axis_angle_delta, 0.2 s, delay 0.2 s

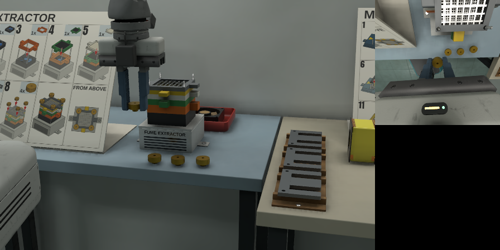R 322 -248 911, 0 -1 -100, -14 -99 0, 23. Base. Camera -553 -398 1141, 95 6 -30, 6 -100 -1

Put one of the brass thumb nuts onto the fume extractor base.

position: 6.4 -3.9 5.9; rotation: 0.01 0.02 1.00 5.9; gripper: 0.0
base: 0.0 0.0 0.0
